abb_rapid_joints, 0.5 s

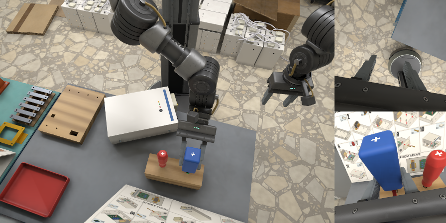R joints 80 -12 -120 58 -56 -58 -7, 715 -9 160, 87 -20 -45, -22 -97 0, 42. L joints 104 35 -126 103 -60 5 -32, 516 289 181, 0 0 -100, -14 -99 0, 60. Torso joints 881. Base. Camera 909 -81 794, -51 1 -86, 2 100 0
T_ROB_R: MoveAbsJ [79.9,-11.8,-119.5,57.7,-55.7,-57.7,-6.7], vmax, fine, tool0;
T_ROB_R: g_MoveTo 41.7;
T_ROB_L: MoveAbsJ [104.1,34.9,-125.9,103.4,-60.2,5.0,-31.8], vmax, fine, tool0;
T_ROB_L: g_MoveTo 60.4;
Set_torso [880.9];
Set_base [0.0,0.0,0.0];

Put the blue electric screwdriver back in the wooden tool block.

T_ROB_R: MoveAbsJ [78.3,-11.8,-120.2,56.4,-52.7,-58.2,-8.6], vmax, fine, tool0;
T_ROB_R: g_MoveTo 31.8;
T_ROB_L: MoveAbsJ [104.2,34.9,-125.9,103.5,-60.3,5.0,-31.7], vmax, fine, tool0;
